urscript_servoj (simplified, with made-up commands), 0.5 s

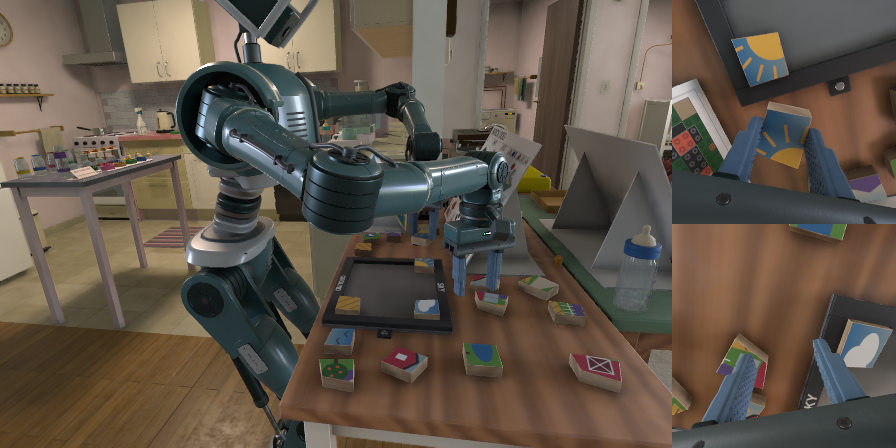R joints 69 46 -80 97 -106 87 -61, 473 -226 68, 0 -2 -100, -93 -37 0, 54. L joints 92 18 -109 102 -92 72 -40, 401 30 77, 0 1 -100, -83 56 1, 40. Torso joints 401. Base. Camera 319 -878 405, -13 94 -32, 99 13 -5
right: servoj([1.2068, 0.8083, -1.3905, 1.6991, -1.8438, 1.5265, -1.0699])
right: rq_move(130)
left: servoj([1.6070, 0.3196, -1.9027, 1.7813, -1.6025, 1.2600, -0.6999])
left: rq_move(162)
set_torso([0.401])
set_base([0.000, 0.000, 0.0000])

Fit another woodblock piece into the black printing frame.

right: servoj([1.3241, 0.4325, -1.4345, 0.9447, -1.8219, 1.4343, -2.1864])
left: servoj([1.5671, 0.0148, -1.8708, 1.5406, -1.5618, 1.2782, -0.1739])
left: rq_move(168)
